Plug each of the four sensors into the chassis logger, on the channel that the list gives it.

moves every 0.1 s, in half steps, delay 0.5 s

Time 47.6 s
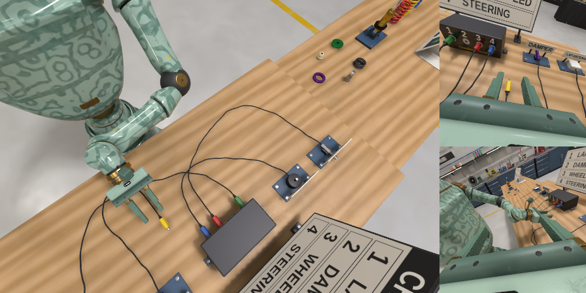C568 R383600265581525553551515415110e301631278 L461662263559546433425501434038e470637358

L509544490507500506500
L506532493505502505500
L504522495505502505500
L502512499
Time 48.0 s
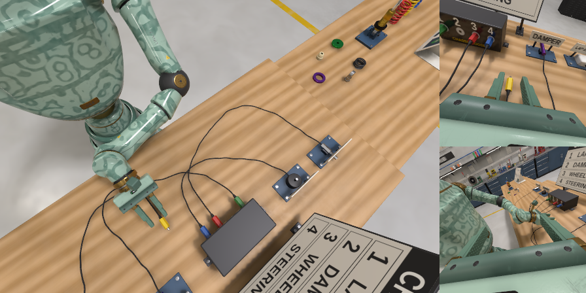C568 R383600265581525553551515415110e301631278 L463671260557552436425502434034e469636356

L500502500
hold
L500498500500500500466
hold
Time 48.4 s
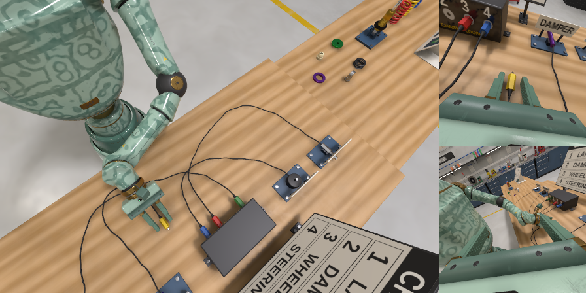C568 R383600265581525553551515415110e301631278 L465680258555557438424502435034e468636354

hold
hold
hold
hold
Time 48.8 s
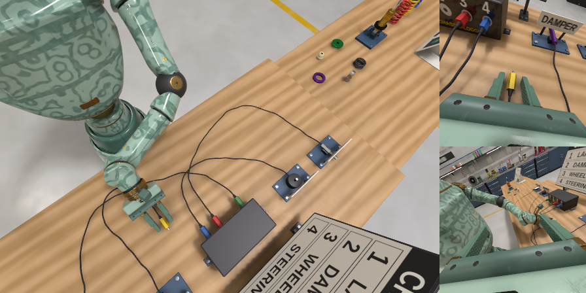C568 R383600265581525553551515415110e301631278 L466681258554558439424502435034e467635354

L503480503
L509458507
L530440513
L552436521
L571446528
L583460530
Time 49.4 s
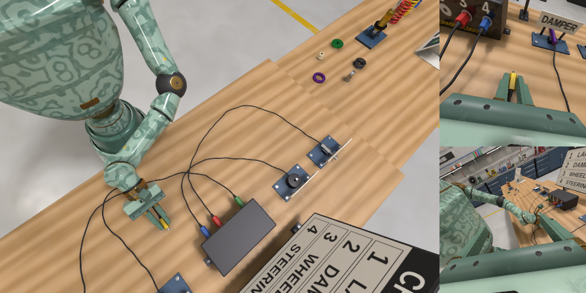C568 R383600265581525553551515415110e301631278 L466681257554558439424502435016e467635354

L589474531
L591486530e556474543
L592498528499500498500e551474541
L591508524
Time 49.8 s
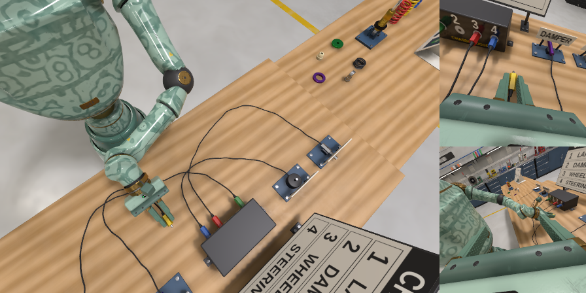C568 R383600265581525553551515415110e301631278 L471671260554558439424502435016e474633357

L584518518
L572526510
L549530501
L530526496
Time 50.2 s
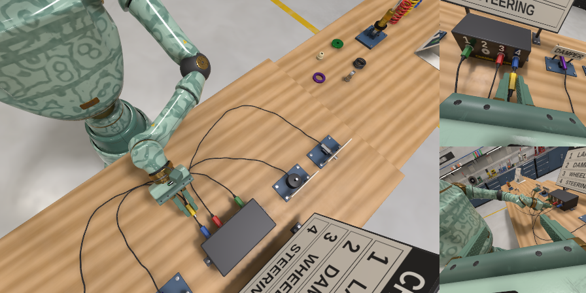C568 R383600265581525553551515415110e301631278 L490665267554558439424502435016e487628367

L514514496
hold
L498500501
hold
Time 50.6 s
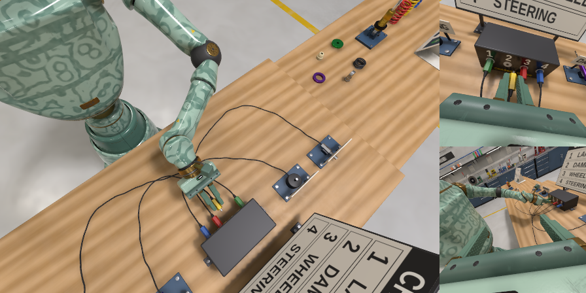C568 R383600265581525553551515415110e301631278 L507668271554558439424502435016e493625373

hold
hold
L505500495
L509500490
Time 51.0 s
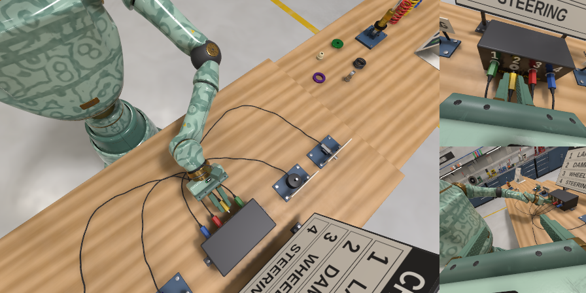C568 R383600265581525553551515415110e301631278 L512672270554558439424502435016e493625373

L510500488
L507500490
L509498490
L511498491
L512498487
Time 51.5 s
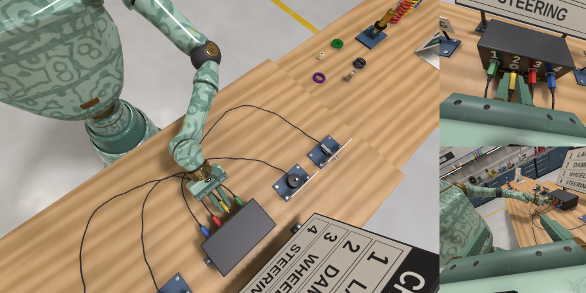C568 R383600265581525553551515415110e301631278 L512672270554558439424502434016e493625373

L513498485500500500500
L515498483
L516498482
L512498487
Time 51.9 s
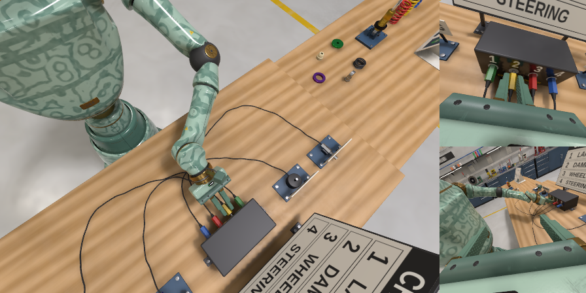C568 R383600265581525553551515415110e301631278 L514672268554558439425502434016e492624371

hold
L505498495
L499498502
L497498503
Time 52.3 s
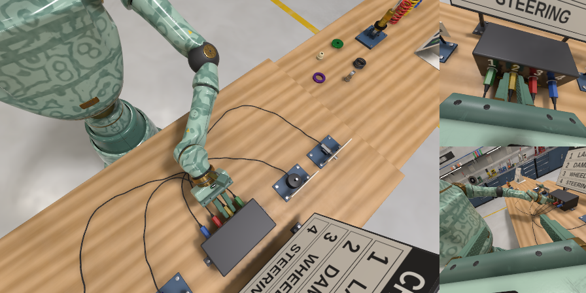C568 R383600265581525553551515415110e301631278 L515672266554559440424502434016e492623369

hold
hold
hold
hold
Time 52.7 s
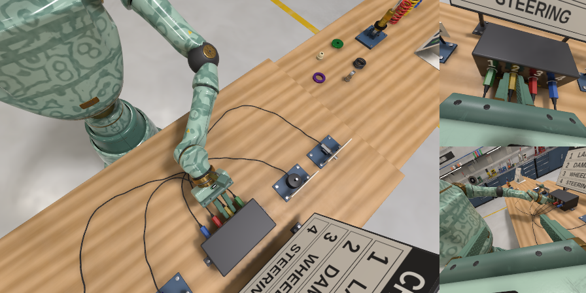C568 R383600265581525553551515415110e301631278 L515672266554559440425502434016e492623369

hold
L497498503500500500522
hold
hold
hold
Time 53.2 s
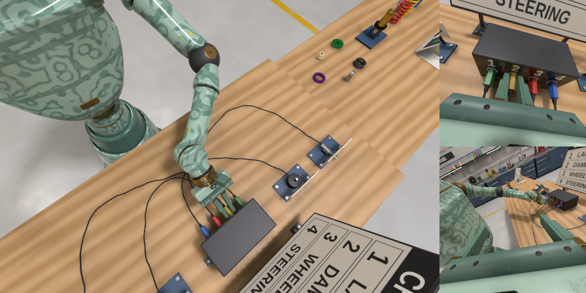C568 R383600265581525553551515415110e301631278 L515672266554558439425502434016e492624369

L496490505
L488470513
L476452526500500500540
L464442540500500500540
L455442548500500500540
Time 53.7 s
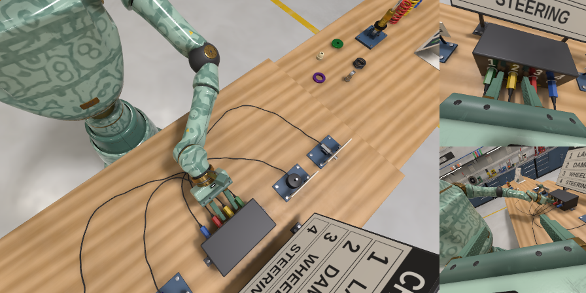C568 R383600265581525553551515415110e301631278 L515672267554558439424502434038e492624369

L450444552500500500532
L448450552
L449458548
L457470542
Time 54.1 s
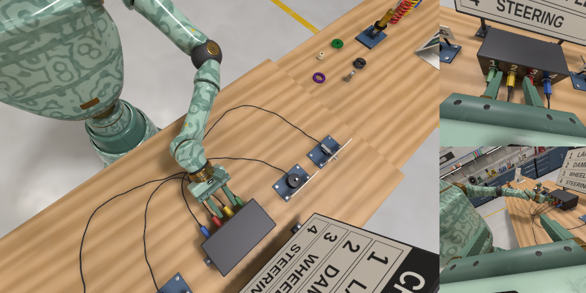C568 R383600265581525553551515415110e301631278 L512667269554558439424502434059e494623372

L466478532
L480486519
L492494508
L497500503
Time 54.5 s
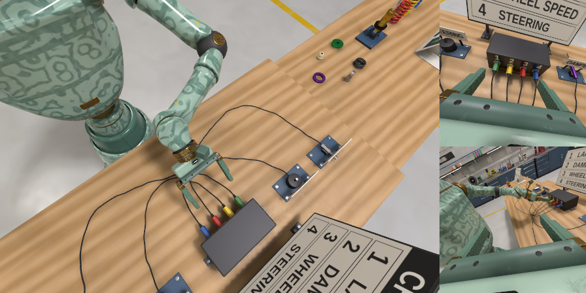C568 R383600265581525553551515415110e301631278 L501655279554558439424502435110e498622380

hold
hold
hold
hold
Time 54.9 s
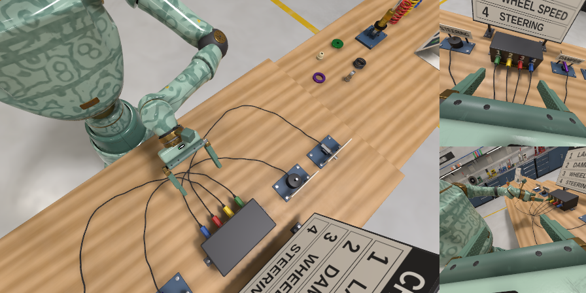C568 R383600265581525553551515415110e301631278 L494650286554558439424502435110e498623383

hold
hold
hold
hold
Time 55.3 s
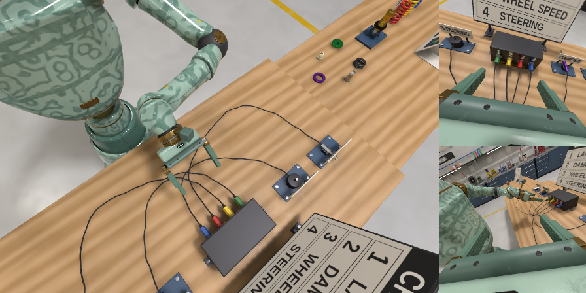C568 R383600265581525553551515415110e301631278 L494650286554558439424502435110e498623383

hold
hold
hold
hold
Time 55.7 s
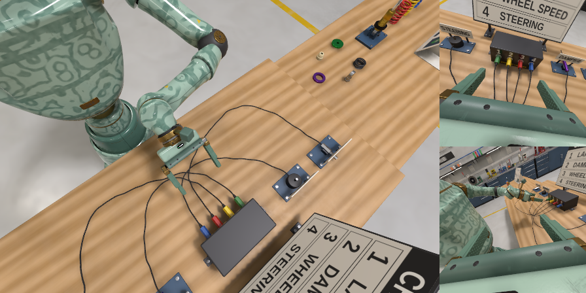C568 R383600265581525553551515415110e301631278 L494650286554558439424502435110e498623383

done
